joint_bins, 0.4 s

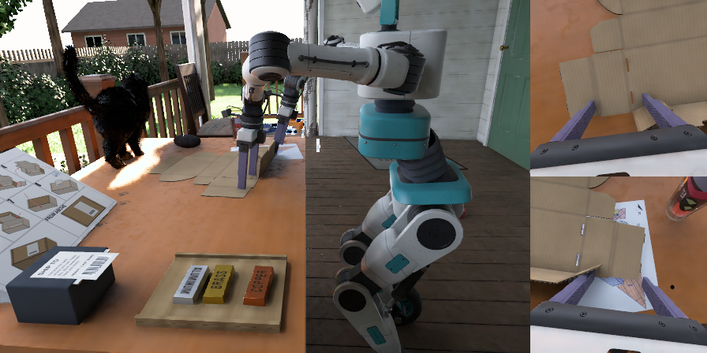R joints 104 51 -120 120 -108 64 -108, 452 -219 24, 27 1 -96, 2 -100 0, 110. L joints 102 32 -117 104 -93 65 -106, 469 136 16, 13 0 -99, 2 -100 0, 109. Torso joints 275. Base. Camera 127 1146 413, 25 -90 -35, -97 -25 -5

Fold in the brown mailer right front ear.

121 93 140 89 158 133 115 219 128 128 128 128 128 128 128 218 128 128 128 128
